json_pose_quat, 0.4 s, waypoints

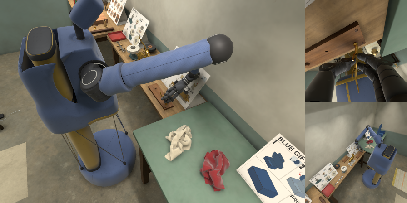R 500 -146 852, -75 4 -66, -31 -90 30, 1, tips 0 -13 176, 15 12 177, -15 11 178. Base. Camera 59 -950 1773, 27 63 -72, 93 -37 2
{"arm": {"position": [0.500, -0.146, 0.852], "rotation": [0.074, 0.886, -0.211, -0.406], "gripper": 0.001, "thumb": [0.000, -0.013, 0.176], "index": [0.015, 0.012, 0.177], "middle": [-0.015, 0.011, 0.178]}, "base": [0.000, 0.000, 0.000]}

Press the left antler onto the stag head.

{"arm": {"position": [0.500, -0.137, 0.885], "rotation": [0.071, 0.885, -0.221, -0.403], "gripper": 0.000, "thumb": [0.000, 0.017, 0.159], "index": [0.015, -0.010, 0.166], "middle": [-0.015, -0.015, 0.165]}}
